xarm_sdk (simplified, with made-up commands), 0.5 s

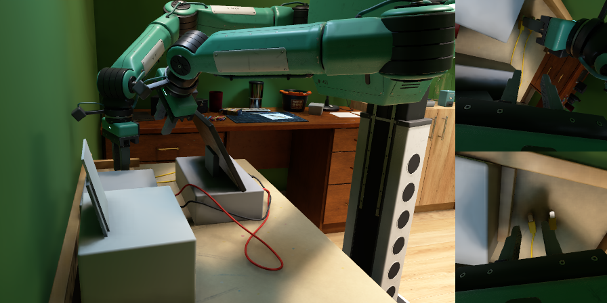R 714 -182 57, 0 0 -100, 8 -100 0, 33. L 645 -81 187, -2 -66 -75, 6 -75 66, 32. Camera 988 694 372, -53 -80 -28, -84 55 4
right.set_servo_cartesian([714.2, -182.1, 57.3, 179.8, 0.2, 4.5])
right.set_gripper_position(253)
left.set_servo_cartesian([645.4, -81.2, 187.5, 138.5, 3.5, 1.9])
left.set_gripper_position(247)

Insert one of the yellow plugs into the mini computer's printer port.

right.set_servo_cartesian([715.6, -181.1, 20.2, 179.8, 0.3, 4.5])
left.set_servo_cartesian([645.5, -81.2, 187.3, 138.5, 3.5, 1.9])
